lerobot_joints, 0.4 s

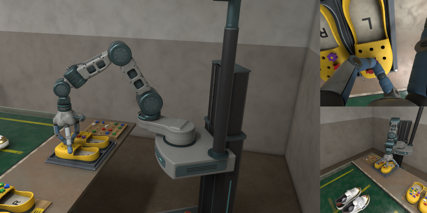R joints 41 -41 22 105 0 53 -6, 566 -110 75, 0 0 -100, 99 11 0, 0, tips 0 -6 157, 121 0 141, 0 9 157, -121 0 141. Torso joints 537. Base. Camera 451 1114 722, -24 -90 -37, -97 25 2
{"j1.pos": 41.5, "j2.pos": -41.1, "j3.pos": 21.9, "j4.pos": 104.7, "j5.pos": -0.4, "j6.pos": 53.4, "j7.pos": -6.2, "grip.pos": 0, "thumb_x.pos": 0.0, "thumb_y.pos": -6.1, "thumb_z.pos": 157.5, "index_x.pos": 121.3, "index_y.pos": 0.0, "index_z.pos": 140.7, "middle_x.pos": 0.0, "middle_y.pos": 8.9, "middle_z.pos": 157.5, "ring_x.pos": -121.4, "ring_y.pos": 0.0, "ring_z.pos": 140.6, "t1.pos": 536.6, "forward.pos": 0.0, "left.pos": 0.0, "turn_left.pos": 0.0}

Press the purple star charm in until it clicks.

{"j1.pos": 41.3, "j2.pos": -40.9, "j3.pos": 23.8, "j4.pos": 104.9, "j5.pos": -0.4, "j6.pos": 51.4, "j7.pos": -6.3, "grip.pos": 0, "thumb_x.pos": 0.0, "thumb_y.pos": 2.9, "thumb_z.pos": 152.4, "index_x.pos": 110.9, "index_y.pos": 0.0, "index_z.pos": 148.6, "middle_x.pos": 0.0, "middle_y.pos": -5.1, "middle_z.pos": 150.5, "ring_x.pos": -111.0, "ring_y.pos": 0.0, "ring_z.pos": 148.6, "t1.pos": 535.7, "forward.pos": 0.0, "left.pos": 0.0, "turn_left.pos": 0.0}
